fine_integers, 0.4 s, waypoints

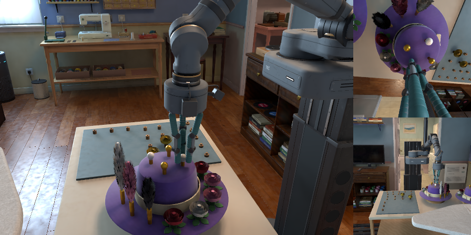R 496 204 940, 2 -3 -100, 81 -59 3, 17. Camera 652 831 1336, -20 -89 -41, -98 22 0
49556,20445,93977,27716,14067,109,1661

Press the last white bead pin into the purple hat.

49565,20450,93970,27765,14092,5,2780
